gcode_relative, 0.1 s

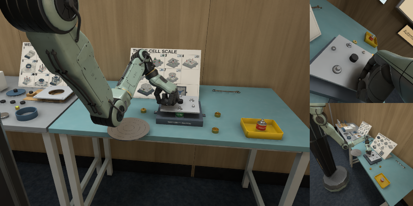R 577 267 916, 1 0 -100, 64 -77 1, 0, tips 19 42 129, 25 68 130, 8 53 79, -13 50 71. Base. Camera 19 -536 1405, 47 77 -44, 86 -52 0

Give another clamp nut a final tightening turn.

M100 (thumb) -0.1 -1.0 0.0
M100 (index) 0.0 1.0 0.5
